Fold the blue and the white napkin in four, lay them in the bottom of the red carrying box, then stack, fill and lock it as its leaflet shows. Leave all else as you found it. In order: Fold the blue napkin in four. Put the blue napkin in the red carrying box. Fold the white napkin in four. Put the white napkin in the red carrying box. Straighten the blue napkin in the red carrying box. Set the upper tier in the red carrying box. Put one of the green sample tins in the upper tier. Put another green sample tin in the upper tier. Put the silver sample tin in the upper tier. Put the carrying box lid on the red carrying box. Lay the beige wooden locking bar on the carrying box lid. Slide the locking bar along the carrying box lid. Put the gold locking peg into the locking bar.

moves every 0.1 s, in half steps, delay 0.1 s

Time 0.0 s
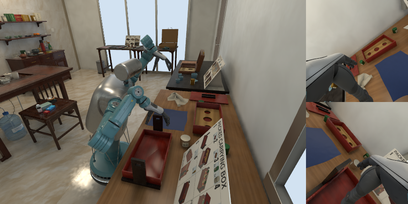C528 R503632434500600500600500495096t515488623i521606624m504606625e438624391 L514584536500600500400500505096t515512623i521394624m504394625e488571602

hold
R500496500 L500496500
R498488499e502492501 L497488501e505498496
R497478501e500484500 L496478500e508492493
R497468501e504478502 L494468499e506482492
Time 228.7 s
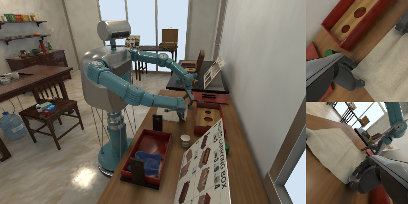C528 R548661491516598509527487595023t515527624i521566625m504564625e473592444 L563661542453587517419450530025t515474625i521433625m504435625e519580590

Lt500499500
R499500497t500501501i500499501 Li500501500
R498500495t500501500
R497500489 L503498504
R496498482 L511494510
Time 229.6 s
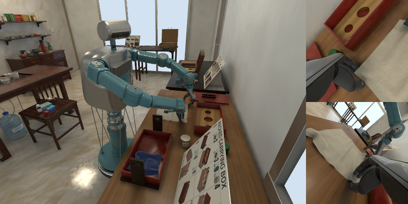C528 R547661486516598509527487595025t515526624i521567626m504567625e471592441 L566660545453587517419450530026t515474625i521433625m504433625e519580590

R498466487 L514472512
R497462492 L508462511e504470509
R498460495 L504458509e506468514
R499464497 L503462506e504474513
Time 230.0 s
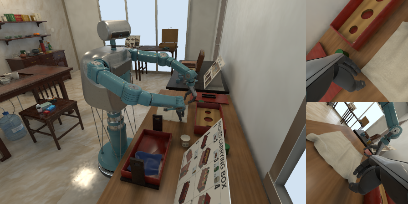C528 R546654483516598509527487595025t515526624i521567626m504567625e470587437 L568654547453587517419450530026t515474625i521433625m504433625e519577591

R499478497 L502474505
hold
R500498500
hold
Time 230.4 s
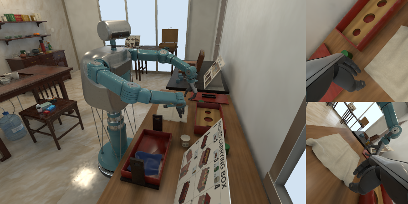C528 R546649483516598509527487595025t515526624i521567626m504567625e470584435 L569649548453587517419450530026t515474625i521433625m504433625e520573593

hold
hold
Re496512500
Re491528500
Re490536502
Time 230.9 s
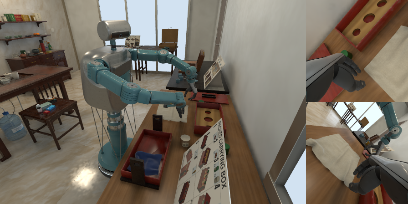C528 R546649483516598509527487596025t515526624i521567626m504567625e470585435 L569649548453587517419450530026t515474625i521433625m504433625e520573593

Re488538505
Re489538508
Re490538511
Re491540513
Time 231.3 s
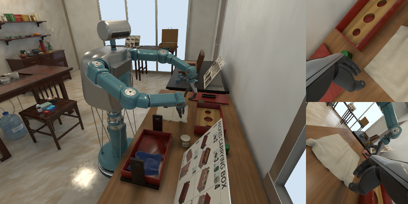C528 R546649483516598509527487595025t515526624i521567626m504567625e467593436 L569649548453587517419450530026t515474625i521433625m504433625e520573593

Re492538516
Re493538519
R499500502500502500500t500495500i500506499m500505500e490536515 L496500498501500498500t500505500i500495500m500496500
R495502504500512500500t500492500i500508499m500508500e485528503 L491502500500498496500t500508500i500492500m500492500
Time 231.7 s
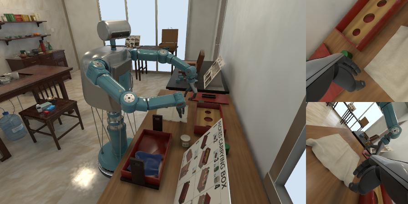C528 R546649483516598509527487595026t515526624i521567626m504567625e466601439 L569649548453587517419450530026t515474625i521433625m504432625e520573593

R492500507501522503500i500507500 L485500499497498492500
R486500510501530503500 L479500501497498489500
R483504511500538504500 L473502500496496487500
R482506513502544505500 L467504499496496487500
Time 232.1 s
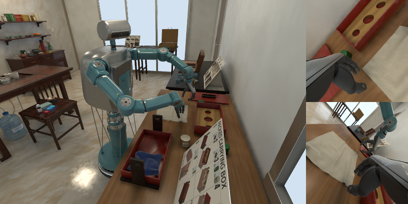C528 R544649484516599506543488589041t515519624i521575625m504575625e462605438 L565649548459590515415456529041t515481625i521425625m504425625e520570598

R483504516503546506500 L462504498495496484500
R480504517503546506500 L460504499494496481500
R480504517502546505500 L457504500494496481500
R481504515501546507500 L457506500493494483500
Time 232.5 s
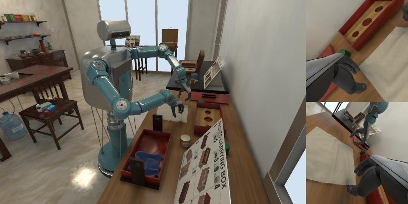C528 R540650487513599502571489570041t515519624i521575625m504575625e456608434 L558650547470595511409469528042t515481625i521425625m504425625e519564607

R483504516503546506500 L458506498493494483500e496502529
R483504516503548506500 L458504498494494481500e496508525
R481504515502548505500 L458506498496496482500
R482502513502548505500 L459504497496496482500
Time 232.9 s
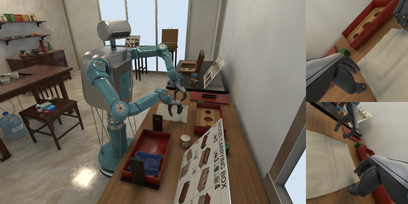C528 R536651490509600500590492542041t515519624i521575625m504575625e453612435 L549651547483598505405482526042t515481625i521425625m504425625e518564613

R482504513502546505500 L462506498496494482500
R483504516502546505500 L467508499495496484500
R483504516501546507500 L471510499496498487500
R482504513501546507500 L476510499497498489500
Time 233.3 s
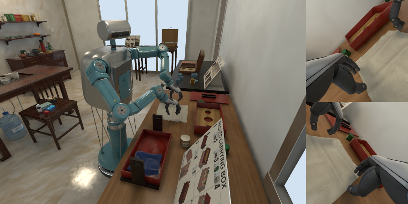C528 R531652493505600499599495509041t515519624i521575625m504575625e452618441 L542653546495600502403495523042t515481625i521425625m504425625e518566615

R485508512502542505500 L482514500497498494500
R486514510502534505500 L491518500
R489520508500524504500 L497520501e502508492
R495526504499512502500 L500516500
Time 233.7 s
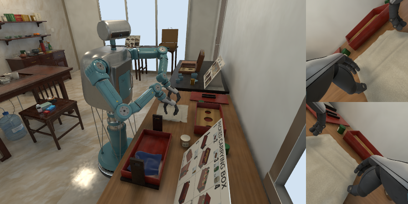C528 R528654496501600500598499481041t515519624i521575625m504575625e453623449 L539656546500600500403500522042t515481625i521425625m504425625e518570615

R499524502 L501510498
R500514500
hold
hold
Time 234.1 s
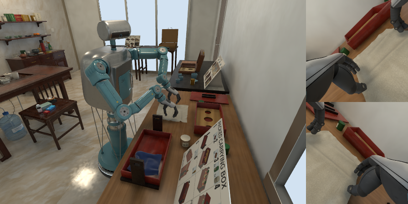C528 R528658496500600499598500478041t515519624i521575625m504575625e452625451 L539658546499600500403500522042t515481625i521425625m504425625e518571614

hold
R502512501 L501514503
R502524501502500501500 L503526504501500498500
R501526503 L501528503
R502520501 L502520501
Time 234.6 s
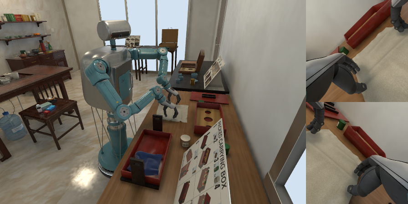C528 R528660496500600500598500478041t515519624i521575625m504575625e452625451 L540660547500600500403500522042t515481625i521425625m504425625e518573614

R500516500500502500500 L500516500
R500514500 L500514500
L500508500
hold
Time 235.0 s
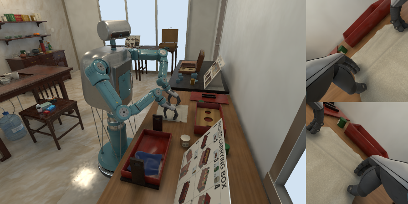C528 R528664496500600500597500477041t515519624i521575625m504575625e451626452 L540664547500600500403500522042t515482625i521425625m504425625e518575613

hold
Rt500505500i500495500m500496500 Lt501493500i500505500m500505500
hold
Rt500505500i500495500m500496500 Li500505500
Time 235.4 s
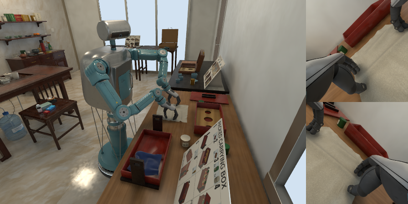C528 R528664496500600500597500477038t515520624i521573625m504573625e451626452 L540664546500600500403500522038t515480625i521427625m504427625e518575613

Rt500504500i500495500m500496500 L501506503t500494500i500505500m500505500
Rt500504500i500495500m500496500 Lt500494500i500505500
R498508499i500494500m500496501 Lt500494500i500505500m500504500
Rt500504500i500494499m500496500 Lt500493499i500505500m500505500
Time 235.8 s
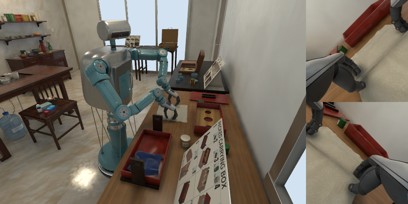C528 R528663496500600500597500477029t515524624i521568626m504568625e451626452 L540664546500600500403500523028t515476625i521433625m504433625e518575613

Rt500504500i500494500m500495500 Lt501493499i500505500
Rt500504500i500495500m500495500 Lt501494499i500506500m500505500
Rt500504500i500496500m500496500 Lt500496500i500506500m500505500
Rt500505500i500494500m500495500 Lt500497500i500506500m500505500
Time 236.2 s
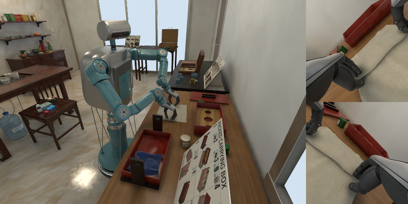C528 R528663496500600500597500477020t515527624i521561626m504562625e451626452 L540664546501600500403501522015t515469624i521439626m504438625e518575613

Rm500495500 Lt500497500i500506500m500505500
R499506497t500505500i500495500m500495500 L497508501t500496500i500506500m500505500
Rt500505500i500494500m500495500 Lt500496500i500506499m500505500
R498508499t500505500i500494500m500495500 Lt500496500i500507499m500505500
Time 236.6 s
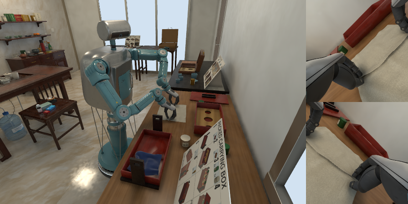C528 R528663496500600500597500477010t515531625i521556626m504556625e451626452 L540664546501600500403501522005t515465624i521446626m504445625e518575613

Rt500506500i500493499m500495500 Lt500495500i500506499m500505500
Rt500506500i500493498m500495500 Lt500499500i500501500m500505500
Rt501507500m500495500 Lm500506499
Rt501504499i500497499m500499500 Lt500490497i499507497m500503498
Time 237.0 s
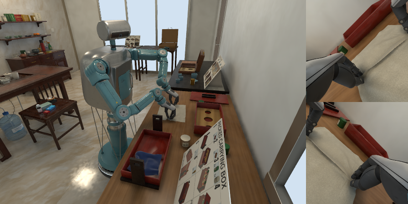C528 R528663496500600500597500477001t514535625i521550626m504551626e451626452 L540663546501600500403501522001t515465625i521449626m504449626e518575613

Rt502512496i499492497m500497498 Lt501482494i499512495m501504497
Rt503520493i499487495m500494497 Lt502476491i498516493m501506496
Rt503524491i498484493m501492496 L501506503
hold
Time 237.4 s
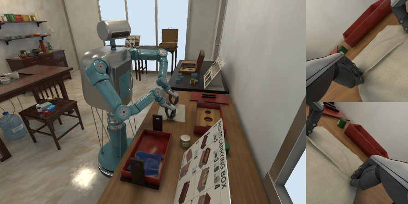C528 R528663496500600500597500477000t515536625i523548625m504549625e451626452 L540664546501600500403500523000t516464625i524450625m504449625e518575613

Ri496487494 Li495514494
R499508497
hold
Li494510495
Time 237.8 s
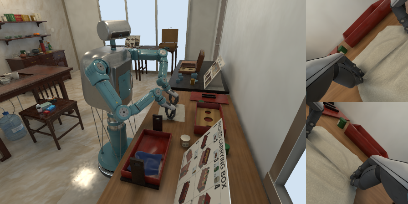C528 R528663496500600500597500477000t515537625i524546624m505549625e451626452 L540664546500600500403500523000t514463624i526454624m504450625e518575613

R499506497 L501502503
R499492497 L501490503
R499476497 L501474503
R499466497 L501462503
R499466497 L499464502
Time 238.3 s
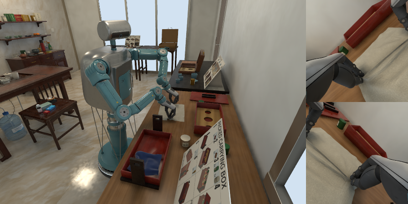C528 R528660496500600500597500477000t514538625i524545624m505549625e451626452 L540660547500600500403500522000t514463624i525454624m504449625e518574614

R501478498 L499480502
hold
hold
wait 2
R497478501500500504500 L497476501500500504500e499478502
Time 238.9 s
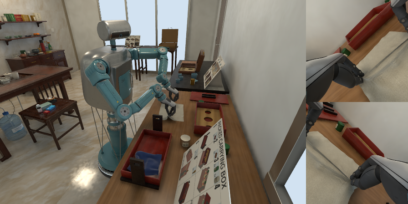C528 R528656496500600500597500477000t514538625i524546624m505549625e453625451 L540656547500600500403500522000t514463624i525454624m504449625e518571615

R489454503503500508500 L490452502502500510500e498458508
R471440508502498513500 L472438506502500513500e495448513
R453438512502498514500 L452438511503500515500e492456520
R443442513502500514500 L443442513503500515500e490460520
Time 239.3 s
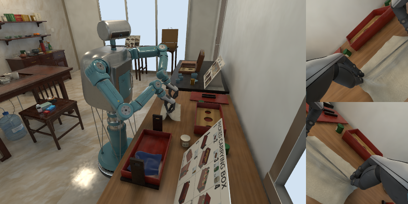C528 R525648497495600502597506478000t514538625i524545624m505549625e456623451 L537648547495600501403495522000t514463624i525454624m504449625e517564617

R443448513504500513500 L443448513504500513500
R447454511504500513500e515490501 L447454511504500513500
R452458511502500513500e526470484 L452458511502500513500
R456462511501500512500e535444464 L456464511503500511500
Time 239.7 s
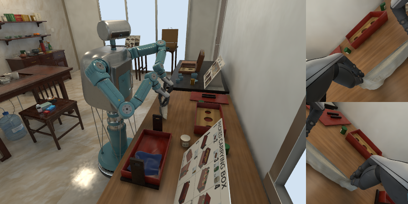C528 R513637500485599504596515478000t514538625i524545624m505549625e458621452 L525637550485599503404485522000t514463624i525455624m504449625e515556621

R462470507502500510500e531434458 L463470510503500508500
R478490502501500507500e518452469 L481488506502500505500
R498512499e506476480 L497510501
R515532497e501482480 L515532497
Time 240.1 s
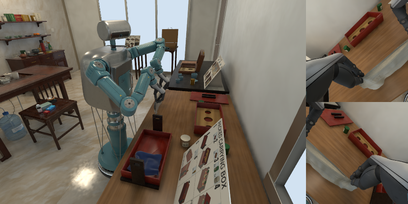C528 R505631502480598505595521478000t514538624i524545624m505549625e464610445 L517631552480598505405479522000t514463624i525455624m504449625e514552623

R528546494e496488482 L528546494
R537554490e491500491 L538556493
R544558489502500501500e491508500 L544560489499500502500
R555562486503500504500e499508506 L554560487500500504500
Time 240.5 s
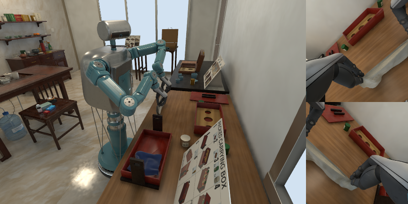C528 R510639501479598505595522478000t514538624i524545624m505549625e463608442 L522639550479598505405478521000t514463624i525455624m504449625e515557621

R565562484503500508500 L564560486501500507500
R570558482502500510500 L571556485502500510500
R575550482503500511500 L575550485502500513500
R577544482503500511500 L579544483502502513500e510526455
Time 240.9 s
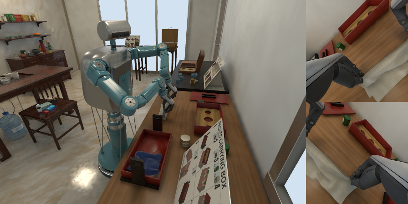C528 R522651498473596506594528479000t514538624i524545624m505549625e465609445 L534651548473596506406472521000t514463624i525455624m504449625e518564616

R580538481503500511500 L579538483503502511500e509526448
R578532480502500510500 L576532483502500510500e506530449
R575524482503500508500 L574526484503500508500
R566520485502500505500 L566520487502500505500
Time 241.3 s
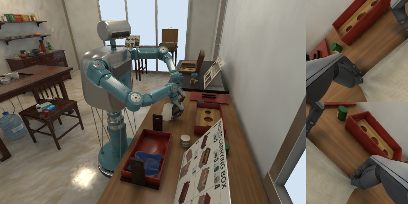C528 R538659494464593508591537479000t514538624i524545624m505549625e472606454 L549659544464593508409463521000t514463624i525455624m504449625e519570606

R552516487500500504500 L553514489502500505500
R531510492 L531508493
hold
R502502496 L503500499
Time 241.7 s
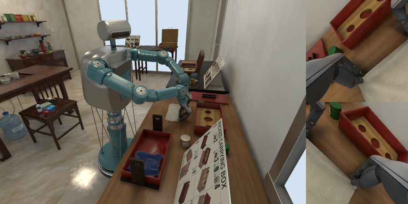C528 R548662492460591509589541480000t514538624i524545624m505549625e478601464 L560662542460591509411459520000t514463624i525455624m504449625e519576597

hold
hold
hold
Rt503517493i496493496m499497497 Lt503481493i495507497m500505497
Rt502501498i498507501m499510500 Lt502493497i496497500m500496499
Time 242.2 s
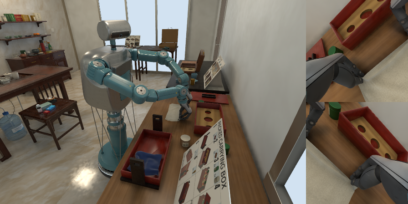C528 R548662492460591509589540480000t514538624i524545624m505549625e478601464 L560662542460591509411459520000t514463624i525455624m504449625e519576597

Rt502483500i500525502m499523501 Lt502506500i497484502m500489500
Rt503476501i501531501m500526501 Lt503512500i498482501m501489499
Rt501478501i499526500m500518500 Lt502513501i499482499m500487500
Rt500489500i500515499m500510499 Lt500508500i499490499m500492500
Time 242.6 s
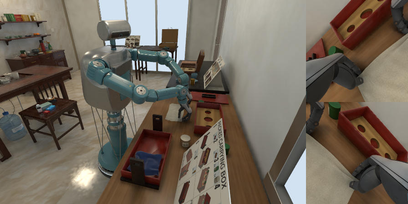C528 R548662492460591509589540480026t515525624i522565626m504568626e478601464 L560662542460591509411459520010t515467624i522442626m504440625e519576597

Ri499512500m500508500 Lt500502500m500496501
Ri499511500m500507500
Ri499511500m500507501
Ri499511500
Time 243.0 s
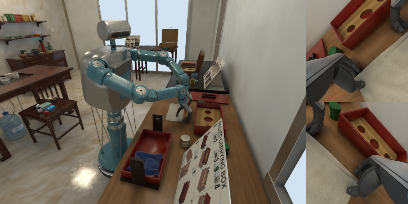C528 R548661492461592509589540480047t515514624i521575625m504578625e478601464 L560661542460591509411459520026t515474624i521432625m504432625e519576597

Rm501505501
Ri500510501
R503496499 L503496499
R506474497m500504501 L504484500
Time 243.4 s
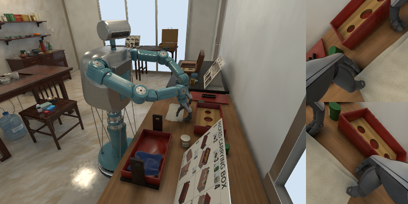C528 R548661492461592509589540480050t515514624i520579625m505580625e478601464 L560661542460591509411459520026t515474624i521432625m504432625e519576597

R507456504503490499500i501507501m500500501 L507470499
R503446520506470492500i501497500m499497500 L510458498
R494460533508454489500i500493500m499496500 L518454505
R487482538509444487500i500493500 L532452512
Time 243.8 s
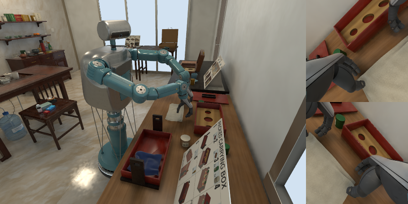C528 R549652494463593506593537494054t515514624i521585626m504581626e479599462 L562655542460591509411459520026t515474624i521432625m504432625e520574598

R483498541510440485500 L542458519
R482500543510440485500e488512480 L548466525
R483500541510440485500 L547474527
R483502541510440485500 L542480524
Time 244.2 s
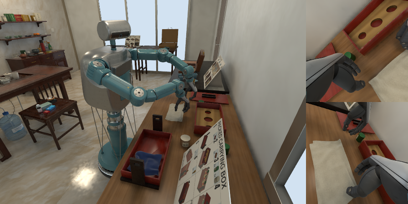C528 R546651502473596498590526536050t515514624i521579626m504579626e476601458 L571646546460591509411459520026t515474624i521432625m504432625e520571598

R483502541510440485500 L533484519
R483500541510440485500 L524488515
R481502540510438485500 L515494510
R481504540510438485500 L507498504
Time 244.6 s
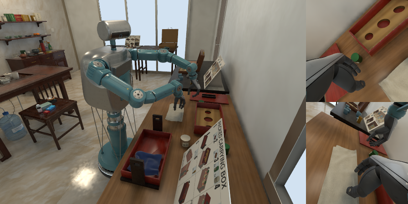C528 R543651511485599495567513573050t515514624i521579626m504579626e475604457 L577643550460591509411459520026t515474624i521432625m504432625e520572596

R482504538510440485500
R483504536510442485500
R487514529508454489500
R493528519504472493500
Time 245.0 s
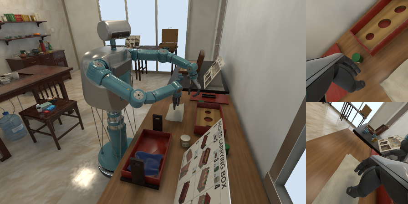C528 R540652519498600499532502595050t515514624i521579626m504579626e475605460 L577643550460591509411459520026t515474624i521432625m504432625e520572595

R496530507502488496500
R499516502501496498500
hold
hold
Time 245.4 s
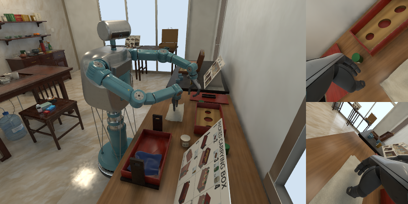C528 R540657521500600500523500597050t515514624i521579626m504579626e474607463 L577643550460591509411459520026t515474624i521432625m504432625e520572595

R504516500
R509530500
R509532500
R506524501
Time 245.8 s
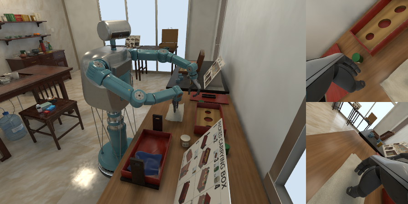C528 R541661521500600500523500597050t515514624i521579626m504579626e475608464 L577643550460591509411459520026t515474624i521432625m504432625e520572595

R504518500
R502514501
hold
hold
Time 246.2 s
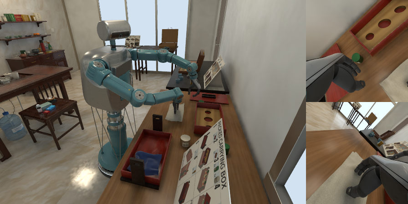C528 R541663521500600500523499597050t516513624i521579626m504579625e475608467 L577643550460591509411459520026t515474624i521432625m504432625e520572595

hold
Rt499505500i500495500m500495500
hold
R501508498499502502500i500494500m500495500
Rt500505500i500494500m500495500
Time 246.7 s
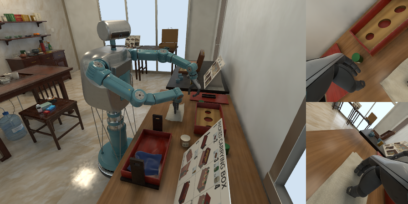C528 R541663521500600500523500597045t515515625i521576626m504575625e475608467 L577643550460591509411459520026t515474624i521432625m504432625e520572595

R499506497i500494500m500495500
Rt500505500i500494500m500495500
Rt500505500i500493500m500495500
Rt500505500i500493500m500495500
